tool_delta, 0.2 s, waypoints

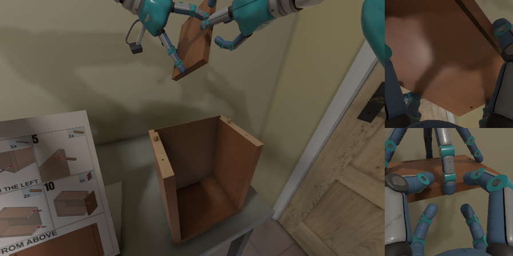R 51 -41 365, -54 16 82, 79 -24 57, 51, tips 0 -32 123, 32 0 123, 0 32 123, -32 0 123. L -6 -12 421, 76 50 41, -63 44 64, 123, tips 0 68 123, 91 0 113, 0 -68 123, -90 0 114. Base. Head 14 31. Camera 374, 0 52 85, 100 0 0

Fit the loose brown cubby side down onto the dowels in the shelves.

R501501523500499499501t500500500i500500500m500500500r500500500 L500500500500500500485t500463502i495500504m500554497r506500504 B500500500 E500500
